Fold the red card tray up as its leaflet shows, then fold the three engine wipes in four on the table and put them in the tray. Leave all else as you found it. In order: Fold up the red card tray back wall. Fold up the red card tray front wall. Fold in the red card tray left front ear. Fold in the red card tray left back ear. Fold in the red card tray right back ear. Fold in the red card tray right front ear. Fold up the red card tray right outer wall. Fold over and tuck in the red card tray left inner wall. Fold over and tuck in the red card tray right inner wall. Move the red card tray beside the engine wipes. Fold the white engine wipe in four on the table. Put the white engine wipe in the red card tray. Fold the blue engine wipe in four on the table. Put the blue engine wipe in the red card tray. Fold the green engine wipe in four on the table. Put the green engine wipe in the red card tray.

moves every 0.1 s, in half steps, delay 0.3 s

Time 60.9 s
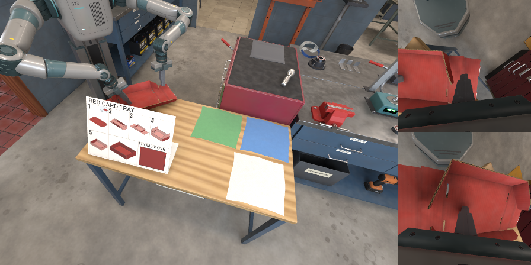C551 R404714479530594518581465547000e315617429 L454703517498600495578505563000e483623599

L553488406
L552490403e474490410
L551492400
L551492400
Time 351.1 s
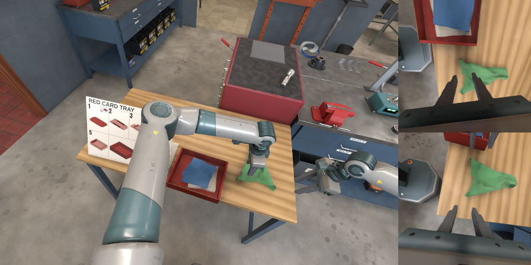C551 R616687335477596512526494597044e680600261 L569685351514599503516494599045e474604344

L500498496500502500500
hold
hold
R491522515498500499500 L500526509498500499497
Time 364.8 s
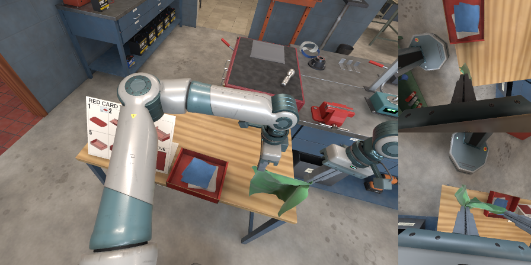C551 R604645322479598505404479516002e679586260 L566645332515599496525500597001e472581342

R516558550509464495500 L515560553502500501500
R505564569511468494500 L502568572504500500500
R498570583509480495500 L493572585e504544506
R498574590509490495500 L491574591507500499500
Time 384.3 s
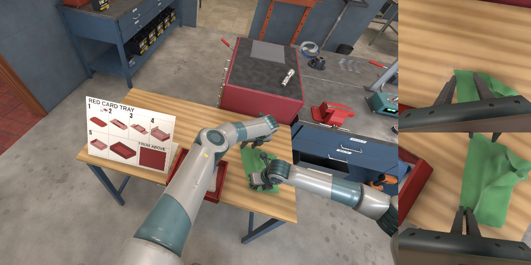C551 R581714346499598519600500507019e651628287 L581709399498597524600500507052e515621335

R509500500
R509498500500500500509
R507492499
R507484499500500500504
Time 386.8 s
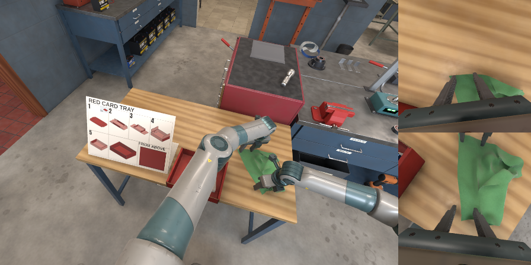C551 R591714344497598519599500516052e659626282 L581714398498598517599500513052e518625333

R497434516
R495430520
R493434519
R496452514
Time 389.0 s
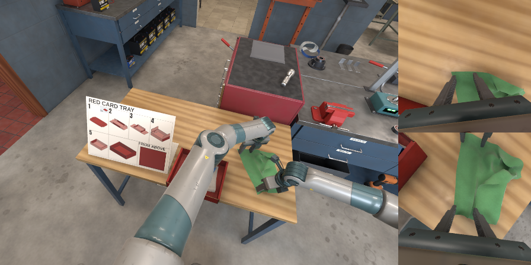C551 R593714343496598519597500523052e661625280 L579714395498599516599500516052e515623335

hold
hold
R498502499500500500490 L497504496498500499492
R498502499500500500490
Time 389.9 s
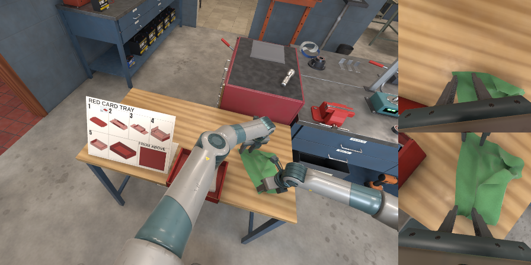C551 R593714343496598519597499523042e661625280 L579714395498599515599500517044e516623334

R498502499
R498502499500500500490 L497502496500500500492
R498502499500500500490
hold
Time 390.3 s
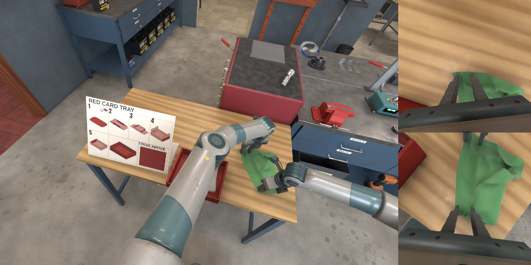C551 R593714342496598519597500523034e661625280 L579714395498599515599500516034e516623335

hold
R497502496500500500492 L497502496500500500490
hold
hold
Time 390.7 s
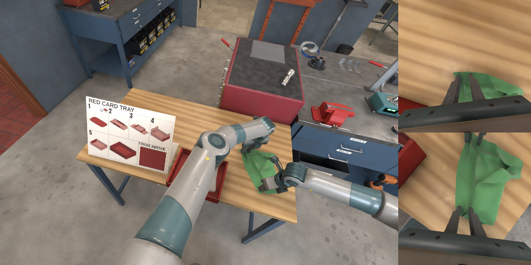C551 R594714343496598519597500523024e661625280 L579714395498599515599500516026e516623334

hold
R498502499499500502492 L497502496500500500492
hold
hold
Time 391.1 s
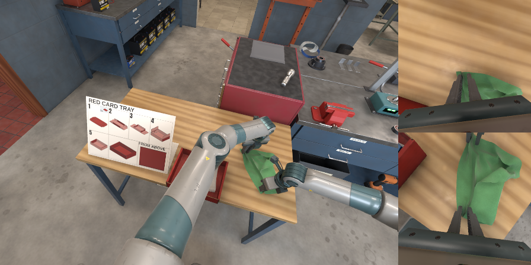C551 R593714343496598519597499523016e661625280 L579714395498599515599500516016e516623334

hold
R498502499500500500495
hold
R499502497
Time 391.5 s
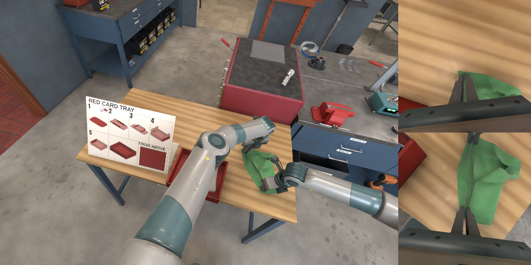C551 R593714343496598519597500523007e661626280 L579714395498599515599500516007e516623334

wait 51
R499498497 L497500496
R499494497 L497496496
R499492497 L497492496
R498488499 L499490497502500501495
hold
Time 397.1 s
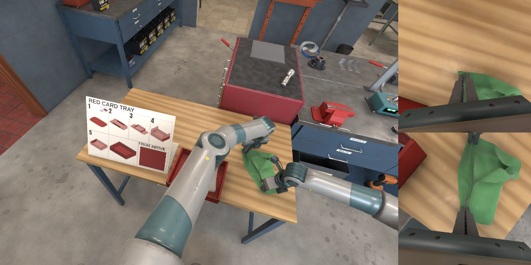C551 R593714342496598519597500523003e661625280 L579714395498599515599500516007e516623335

hold
L497496496
hold
hold
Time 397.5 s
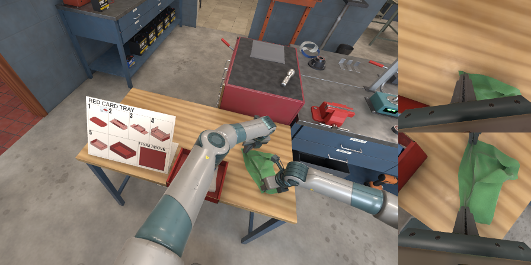C551 R593713342495598519597500523003e662625280 L579713395497599516599500516002e516623335

hold
hold
hold
hold
L495496496
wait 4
R501478498500498500500 L497478496501498498500
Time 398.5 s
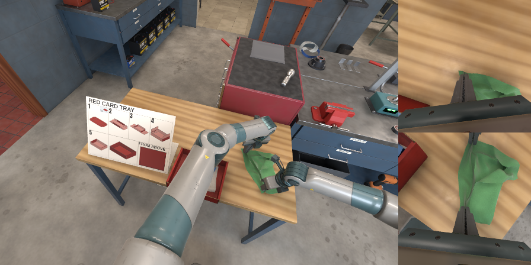C551 R593713343495598519597500523003e662625280 L579713395497599516599500516002e515622335

R506454501500496500500 L495456497501494498500
R515426505500488500500 L490426498500486500500
R526408510501478498500 L486408493498478499500
R536398517501470498500e526432488 L483392494501470498500
R544392525503464499500 L478388494503464499500e481430513
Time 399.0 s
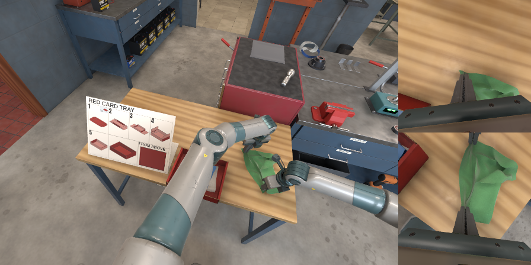C551 R594708343495598519597500524003e663621279 L579709395497599516598500518002e512619337

R548392534504458497500 L478386496503460499500
R550392539504456497500 L478384496504456497500
R553392547504454495500 L481388498504454497500
R551394555506454496500 L482392500505452498500
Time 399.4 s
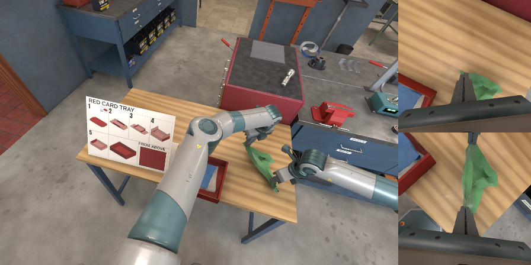C551 R601691346492598519591499541003e668609276 L576691395495599516594499535002e507606340

R552400564506454496500 L485398504504452497500
R550408572507454494500 L488406507504454495500
R548416580507452494500 L490418513507454494500e517460492
R545426587509452491500 L493428514509454495500e523462489
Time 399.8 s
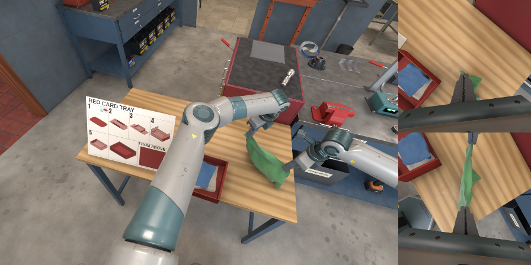C551 R610673355489598519576496564003e669601275 L573672395492598517580496559002e505596340

R543440593511454492500 L496444518510454494500
R540454594511454490500 L499458517510454494500
R535468594511456490500 L500476518511456492500
R530480587511460490500 L501486516511460492500
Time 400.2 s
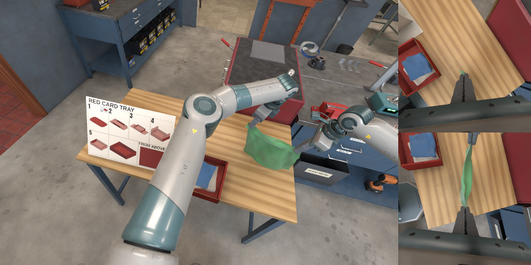C551 R619660369486597519555492583003e664596280 L572658397490598519561491579002e506589339

R518488559511474492500 L501494512507472494500
R508494530507486494500
L498498499501496498500
hold
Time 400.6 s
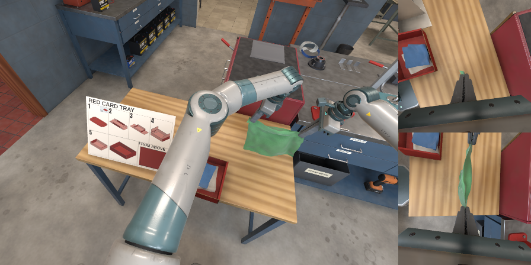C551 R625654385485597521532485593003e654595288 L573654401490597522538484591002e509588338

hold
hold
hold
L497498496
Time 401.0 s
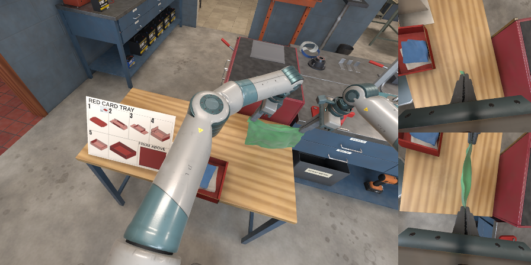C551 R626654387486596522529482594003e654595288 L573654401490597522535483592002e509588338

R497498496
hold
hold
hold
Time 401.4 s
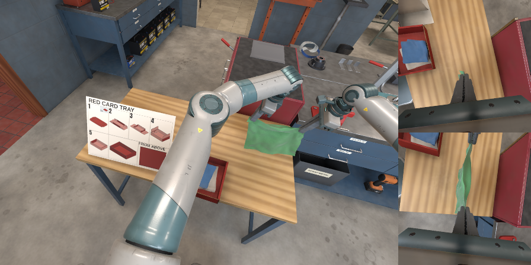C551 R626654387486596522529482594003e654595289 L573654401490597522535483592002e509588338

hold
hold
hold
hold
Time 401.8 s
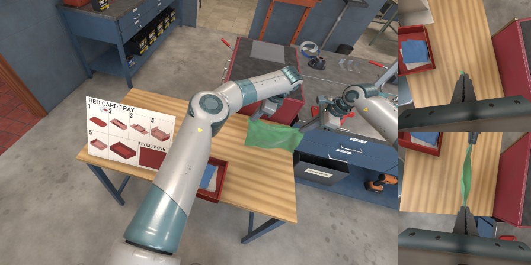C551 R626654387486596522529482594003e654595289 L573654401490597522535483592002e509588338

hold
hold
hold
hold
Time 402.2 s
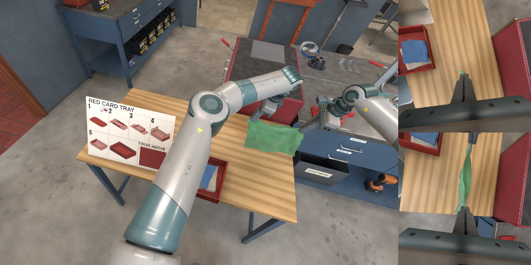C551 R626654387486596522529482594003e654595289 L573654401490597522535483592002e509588338

hold
hold
hold
hold
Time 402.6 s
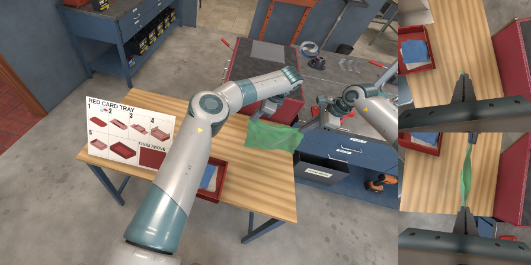C551 R626654387486596522529482594003e654595289 L573654401490597522535483592002e509588338

hold
hold
hold
hold
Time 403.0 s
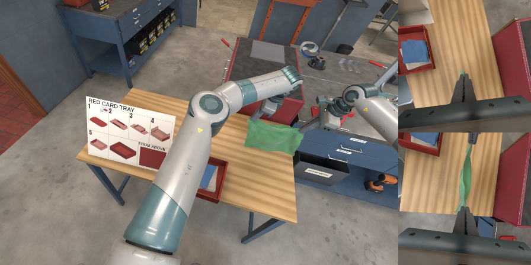C551 R626654387486596522529482594003e654595289 L573654401490597522535483592002e509588338

hold
hold
hold
hold
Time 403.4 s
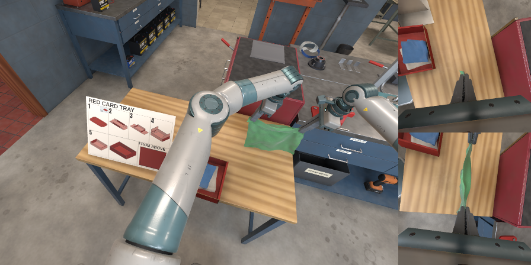C551 R626654387486596522529482594003e654595289 L573654401490597522535483592002e509588338

hold
hold
R500522504505500498500 L496522505505500498500
R504546506511500496500 L495546506512500497500
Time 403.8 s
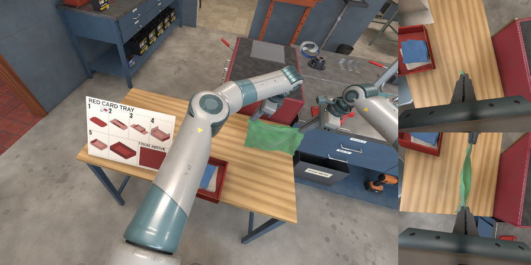C551 R626654387486596522529482594003e654595289 L573654401490597522535483592002e509588338

R500566491513500495500 L491566491515500496500e465528514
R493568468512500497500 L487568467513500495500e452522517
R483566441512500499500 L481568442511500496500e446518517
R480566424509500500500 L478566425
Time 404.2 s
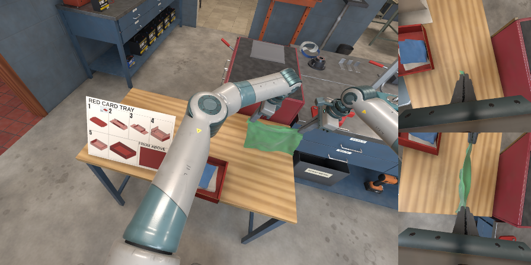C551 R626659388487596525528479594003e656599287 L573659402491596526535479591002e505591339

R477568416507500499500 L477568416504500497500
R476570416504498500500e544534454 L476572414504500497500
R476574416504498500500e540532457 L478576415504500497500
R474576415504500500500 L476576414505500498500
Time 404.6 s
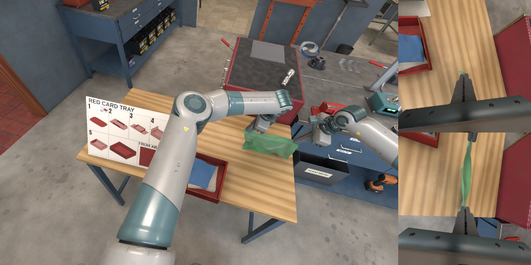C551 R624671379489594532528472592003e667605278 L570671393492594532535472590002e495593342

R476578414504500500500 L476580414e480538504
R476574416504500500500 L477574416504500500500
R477576416 L477574418
R476576420 L478578419
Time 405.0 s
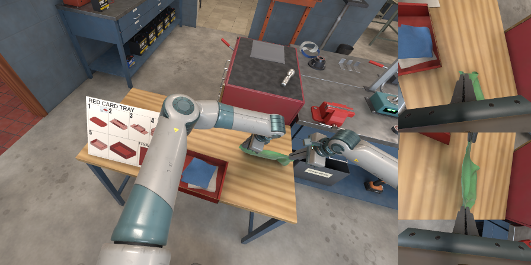C551 R620684365490593535528469591003e674610269 L566685378494593535534469589002e489598343

R479576426496500500500 L479574426496500500500
R480572431490500502500 L481572432491500500500
R482564441485500504500 L482566441486500502500
R484558448480498504500 L484558448480500504500
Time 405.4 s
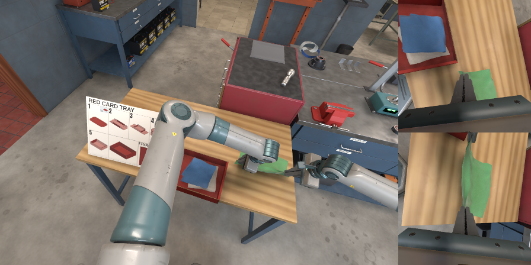C551 R617698351490592537528467590003e678617263 L563698365494593537534467588002e488605344

R487546463477498507500 L490546460477500507500
R489536473475500506500 L494536471475500506500
R492520485482500505500 L497522483480500504500
hold
